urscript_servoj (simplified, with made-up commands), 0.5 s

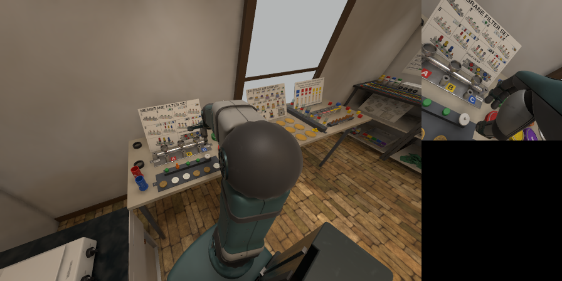R joints 28 -5 121 27 0, 467 -201 241, -1 0 -100, 88 -47 0, 34, tips 15 23 125, 24 71 125, 6 71 125. Torso joints 549. Base. Head -38 41. Camera 7 121 709, 60 -47 -65, -62 -79 0
servoj([0.4919, -0.0891, 2.1191, 0.4704, -0.0081])
rq_move(166)
set_thumb([0.015, 0.023, 0.125])
set_index([0.024, 0.071, 0.125])
set_middle([0.006, 0.071, 0.125])
set_torso([0.549])
set_base([0.000, 0.000, 0.0000])
set_head([-0.6644, 0.7112])

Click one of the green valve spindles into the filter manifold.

servoj([0.3991, 0.0184, 2.1200, 0.3539, -0.0009])
set_thumb([0.015, 0.022, 0.125])
set_base([0.000, 0.000, 0.0001])
